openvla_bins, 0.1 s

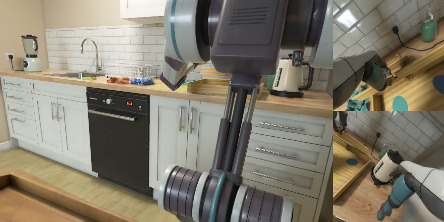R 653 -239 1079, -3 97 25, 48 -21 85, 119, tips 21 -14 152, 30 130 154, 6 130 155. L 392 -286 1466, -3 96 27, -48 22 -85, 2, tips 21 -47 153, 30 -69 154, 6 -69 154. Base. Camera 1128, 3 -97 -25

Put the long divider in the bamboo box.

128 128 128 128 128 128 255 128 128 128 128 128 128 128 128 128 125 131 115 128 128 128 0 128 128 128 128 128 128 128 128 128 128 128 128
